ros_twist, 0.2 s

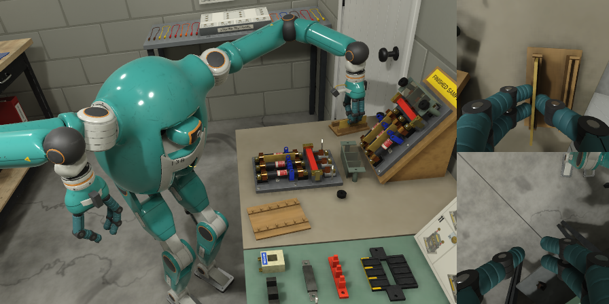R 330 -405 173, 0 0 -100, -5 100 0, 17, tips 0 -17 145, 12 16 146, -12 16 147. L 483 473 55, 3 -3 -100, -82 57 -4, 0, tips 0 10 146, 12 -7 147, -12 -7 147. Base. Camera 964 -596 772, -59 56 -59, 74 66 -11

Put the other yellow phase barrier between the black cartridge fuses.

right_twist: {linear: {x: 0.000, y: 0.000, z: 0.000}, angular: {x: 0.00, y: 0.00, z: 0.00}}
right_gripper: {position: 0.016}
right_thumb: {thumb_x: 0.000, thumb_y: 0.000, thumb_z: 0.000}
right_index: {index_x: 0.000, index_y: 0.000, index_z: 0.000}
right_middle: {middle_x: 0.000, middle_y: 0.000, middle_z: 0.000}
left_twist: {linear: {x: 0.000, y: 0.000, z: 0.000}, angular: {x: 0.00, y: 0.00, z: 0.00}}
left_gripper: {position: 0.000}
left_thumb: {thumb_x: 0.000, thumb_y: -0.016, thumb_z: -0.007}
left_index: {index_x: 0.000, index_y: 0.006, index_z: -0.004}
left_middle: {middle_x: 0.000, middle_y: 0.009, middle_z: -0.004}
cmd_vel: {linear: {x: 0.000, y: 0.000}, angular: {z: 0.00}}
